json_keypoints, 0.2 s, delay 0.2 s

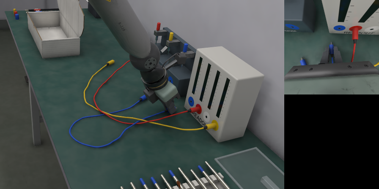R 700 4 18, 52 7 -85, 13 -99 0, 13. Camera 217 -674 565, 42 74 -53, 90 -43 12
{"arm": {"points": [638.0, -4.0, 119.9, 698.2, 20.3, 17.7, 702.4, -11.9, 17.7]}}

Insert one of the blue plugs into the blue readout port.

{"arm": {"points": [620.0, -11.5, 155.1, 682.6, 1.2, 53.1, 683.5, -18.8, 53.1]}}
